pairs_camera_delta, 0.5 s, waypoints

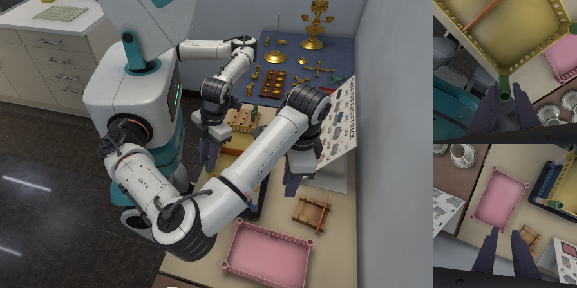R 176 104 694, 5 68 73, 3 -73 68, 24. L -29 60 912, -10 77 63, 67 52 -53, 29. Base. Camera 969, -5 -68 -73

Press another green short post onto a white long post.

R: position x=+0 y=+0 z=+0 | L: position x=+9 y=-58 z=-21 rotation rx=-0.3 ry=-3.1 rz=-3.5
